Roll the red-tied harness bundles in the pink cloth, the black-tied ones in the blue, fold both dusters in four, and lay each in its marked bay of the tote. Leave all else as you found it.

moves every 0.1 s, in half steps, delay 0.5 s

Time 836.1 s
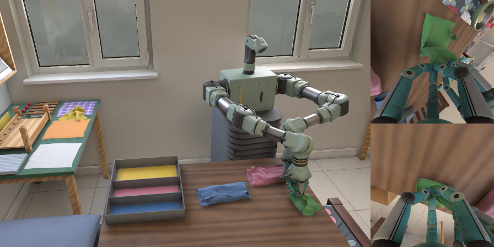C528 R615724508506599490505510599003t500493647i508506647m490505645e563661565 L616723528495578437582468454004t500513647i507496647m492498647e680659593

R526504500488500500500 L528506499493498507500e532524520
R522502500 L522504500494500506500
L513500501
R505498504497500499500
hold
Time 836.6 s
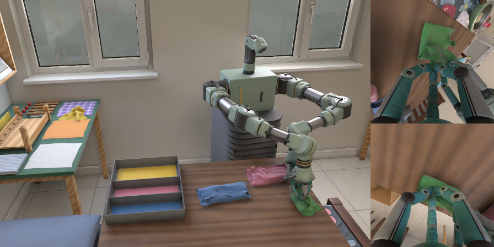C528 R620727507506598483506517598003t500493647i508506647m490505645e566662566 L621726527492574433585470457004t500513647i507496647m492498647e687664596

hold
hold
hold
R494496502 L498498501499500506500
R489496502501500502500 L497498502500500512500
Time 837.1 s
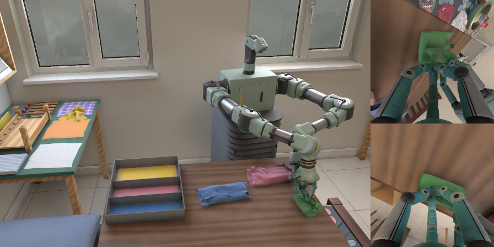C528 R624727507506598479505521598003t500493647i508506647m490505645e569664568 L624727527490572431586471457004t500513647i507496647m492498647e690667599

R484496501502500503500 L495498503500500522500
R479496501504500507500 L492496503499502529500
R476496503504500507500 L491498504501502535500
R473494503506500506500 L492498503500504538500
R473494503506500506500 L491498504502504539500
